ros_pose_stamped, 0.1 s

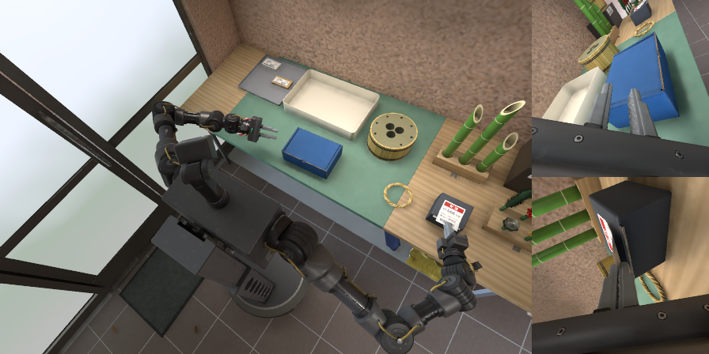R 456 -663 97, 88 29 -37, -39 1 -92, 0. L 495 125 150, 29 -93 -20, -67 -5 -74, 22. Base. Camera -74 -412 1217, 30 37 -88, 53 -83 -17
right_pose: {position: {x: 0.4563, y: -0.6629, z: 0.0970}, orientation: {x: -0.637, y: 0.530, z: -0.296, w: 0.476}}
right_gripper: {position: 0.0003}
left_pose: {position: {x: 0.4954, y: 0.1248, z: 0.1496}, orientation: {x: 0.375, y: -0.679, z: 0.618, w: 0.126}}
left_gripper: {position: 0.0221}
base: {forward: 0.0000, left: 0.0000, turn_left: 0.000}

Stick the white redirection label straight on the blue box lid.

right_pose: {position: {x: 0.4539, y: -0.6624, z: 0.1154}, orientation: {x: -0.618, y: 0.496, z: -0.341, w: 0.506}}
right_gripper: {position: 0.0020}
left_pose: {position: {x: 0.5114, y: 0.1047, z: 0.1543}, orientation: {x: 0.469, y: -0.677, z: 0.546, w: 0.153}}
left_gripper: {position: 0.0161}
